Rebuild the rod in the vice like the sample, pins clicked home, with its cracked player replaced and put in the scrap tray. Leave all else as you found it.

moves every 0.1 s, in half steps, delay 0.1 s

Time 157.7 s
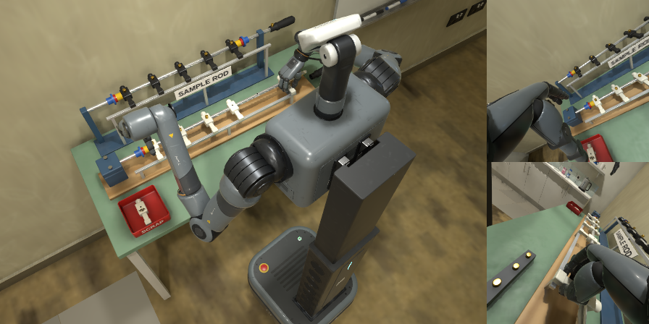C558 R534825537500600495415498447013t517532623i525562625m506559624r486543556e607752491 L411757426500600499563500422096t517513622i529394623m506393625r482393621e464776364

R432498458
R443498465
R456498473
R478498485
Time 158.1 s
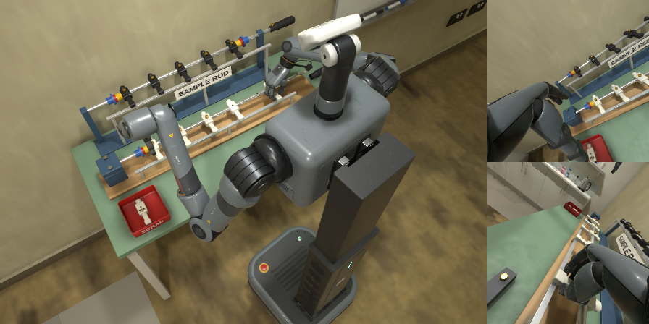C558 R519825528500600495415498447013t517532623i525562625m506560624r486543556e603754491 L411757426500600499563500422096t517513622i529394623m506393625r482393621e464776364

R493500495
hold
hold
hold
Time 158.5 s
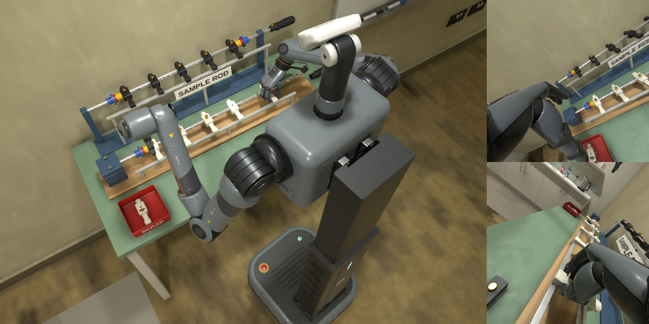C558 R516825527500600495415497447013t517532623i525562625m506560624r486543556e601754491 L411757426500600499563500422096t517513622i529394623m506393625r482393621e464776364

hold
hold
R502500498
R504500498
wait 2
R487498490
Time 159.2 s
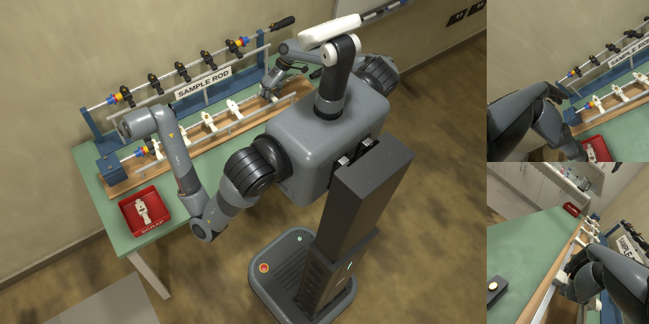C558 R516825527500600495415497447013t516532623i525562625m506560624r486543556e602754491 L411757426500600499563500422096t517513622i529394623m506393625r482393621e464776364

R471498480t505531487i498481492m500487493
R462498475500498500500
R465500476
R471498480
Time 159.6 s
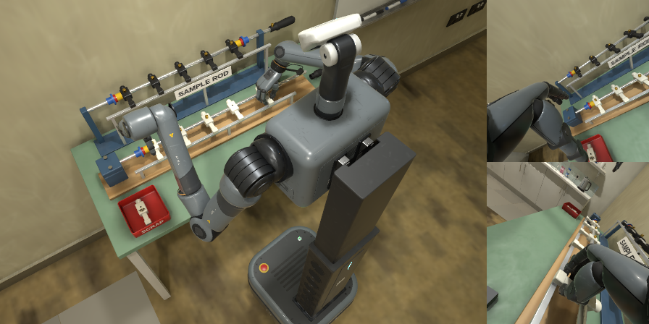C558 R511825523500600495416498447013t516531623i525562625m506559624r486543556e599755491 L411757426500600499563500422096t517513622i529394623m506393625r482393621e464776364

R480498484
hold
R497500494t504524491i499486495m500490496
Rt501508498i500495499m500497499
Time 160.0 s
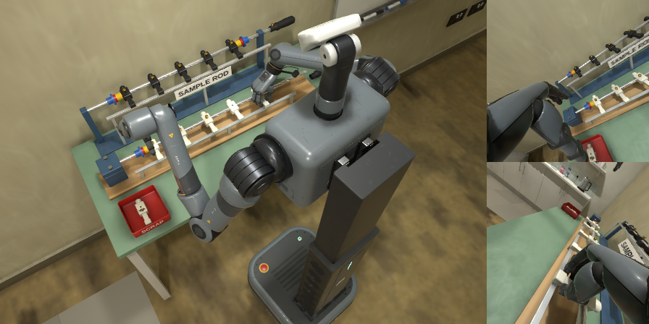C558 R507825521500600495416498447013t516531623i525562625m506559624r486543556e597756491 L411757426500600499563500422096t517513622i529394623m506393625r482393621e464776364

R499502496t500499500i500501500m500501500
Rt500499500i500501500m500501500
Rt500499500i500502500m500502500
Rt500499500i500502500m500502500
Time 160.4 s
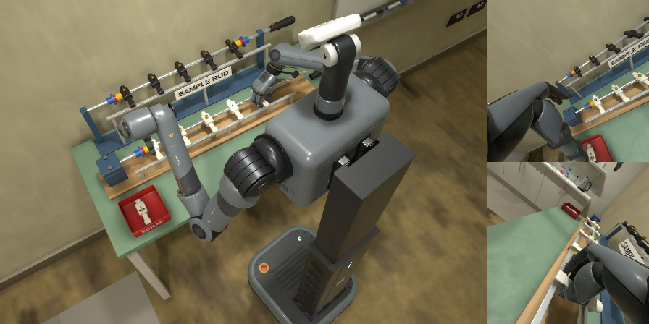C558 R507825521500600495416497446018t516528624i525564625m506561624r486543556e597756491 L411757426500600499563500422096t517513622i529394623m506393625r482393621e464776364

Rt501495500i501506500m500506500r500499502
Rt501494500i501506500m500507500r500499505
Rt501497500i500504500r500499505
Ri500501500r500499505
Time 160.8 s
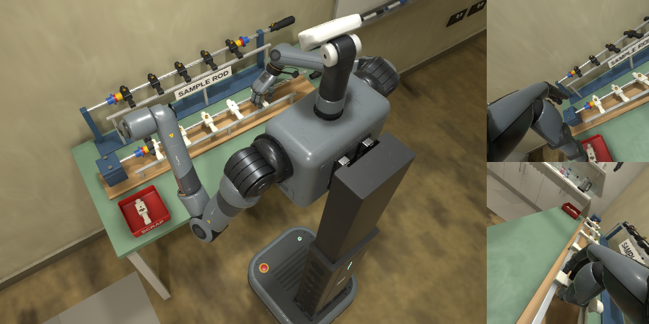C558 R507825521500600495416497446028t517524624i526570625m506567624r487542559e597757491 L411757426500600499563500422096t517513622i529394623m506393625r482393621e464776364

R502490500i500499500r500499505
R504472499r500499504
R508462499500504500500t500506500i500495500m500496500r500499504
R512470496500514500500t500507499i500497499m500497499r500499502
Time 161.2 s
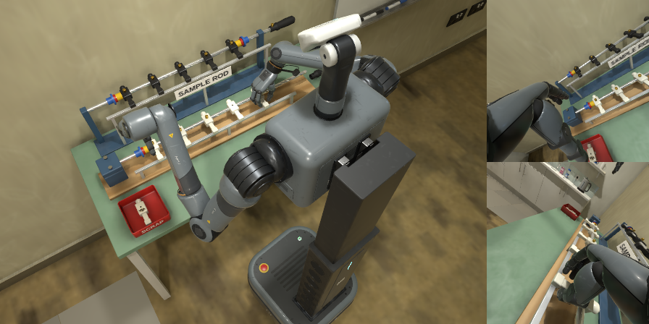C558 R508821521500600495415497447028t517524624i526569625m506569625r487541565e598756491 L411757426500600499563500422096t517513622i529394623m506393625r482393621e464776364

R515482494500524500500t500501500i500498500m500499500
R522492495500530500500t500502500i500498500m500499500
R523496493500534500500t501511497i499494499m500495499r500501498
R525500493500538500500t500501500i500498500m500498500r500501500
